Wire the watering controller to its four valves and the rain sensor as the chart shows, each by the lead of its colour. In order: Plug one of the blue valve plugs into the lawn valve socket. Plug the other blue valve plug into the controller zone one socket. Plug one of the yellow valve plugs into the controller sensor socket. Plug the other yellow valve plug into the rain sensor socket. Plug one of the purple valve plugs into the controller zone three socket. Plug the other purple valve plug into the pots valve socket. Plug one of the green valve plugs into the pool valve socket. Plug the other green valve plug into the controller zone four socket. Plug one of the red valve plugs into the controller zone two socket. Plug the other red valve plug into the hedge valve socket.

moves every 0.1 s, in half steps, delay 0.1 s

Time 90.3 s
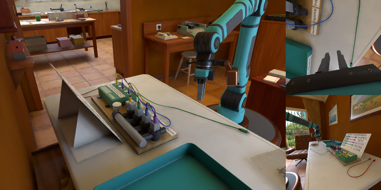C527 R565606444504597476552519583024

R604520494478522455500
R604520494478522455500
R604522494477522453500
R601526494477522453500
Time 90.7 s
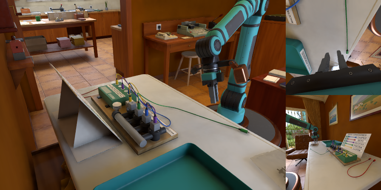C527 R579609443520591465564515576024

R598532493477522453500
R597540491478522455500
R592552489480520459500
R579562487485516467500
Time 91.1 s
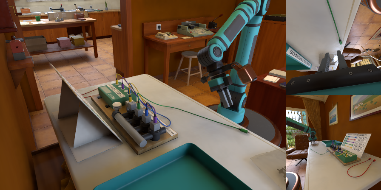C527 R594614441537580452575506566024

R565566486489510479500
R545562487493506488500
R529554491
R516536496
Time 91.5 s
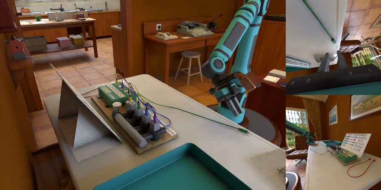C527 R604624439543572445579500562024

R508518498
hold
hold
hold
